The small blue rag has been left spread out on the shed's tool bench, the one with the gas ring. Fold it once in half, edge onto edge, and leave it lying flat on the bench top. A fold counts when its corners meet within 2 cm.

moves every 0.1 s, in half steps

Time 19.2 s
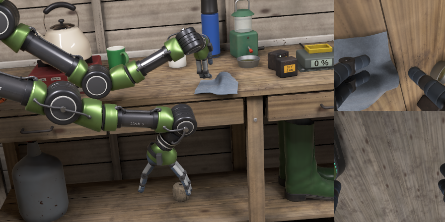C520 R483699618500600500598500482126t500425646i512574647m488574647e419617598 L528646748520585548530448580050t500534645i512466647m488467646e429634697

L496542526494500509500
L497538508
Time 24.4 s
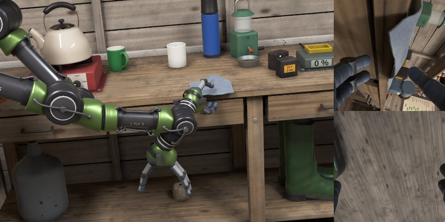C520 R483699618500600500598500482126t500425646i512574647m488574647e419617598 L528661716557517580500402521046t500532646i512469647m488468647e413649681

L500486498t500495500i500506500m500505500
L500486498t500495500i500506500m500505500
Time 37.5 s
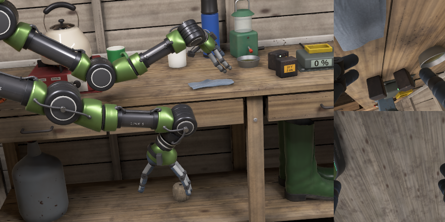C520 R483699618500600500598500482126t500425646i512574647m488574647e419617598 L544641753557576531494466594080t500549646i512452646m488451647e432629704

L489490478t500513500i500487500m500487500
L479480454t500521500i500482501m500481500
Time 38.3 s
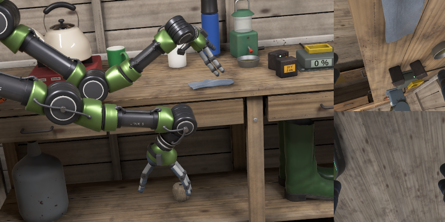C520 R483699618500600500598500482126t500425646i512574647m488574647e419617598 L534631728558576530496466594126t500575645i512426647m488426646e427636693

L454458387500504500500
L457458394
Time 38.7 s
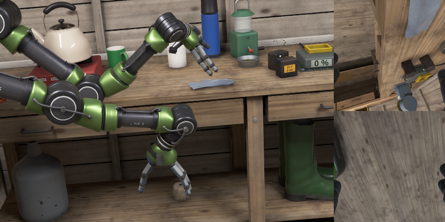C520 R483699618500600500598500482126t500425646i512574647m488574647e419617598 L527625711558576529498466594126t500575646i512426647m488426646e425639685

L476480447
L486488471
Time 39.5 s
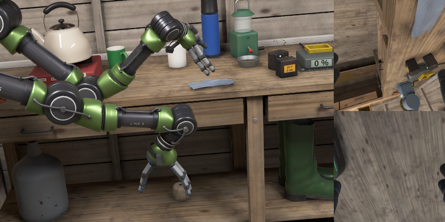C520 R483699618500600500598500482126t500425646i512574647m488574647e419617598 L525623706558576529498466594126t500575646i512426647m488426646e424639681

hold
L496498497
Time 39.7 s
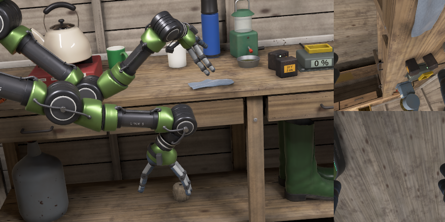C520 R483699618500600500598500482126t500425646i512574647m488574647e419617598 L525623706558576529498466594126t500575646i512426647m488426646e424639681

done
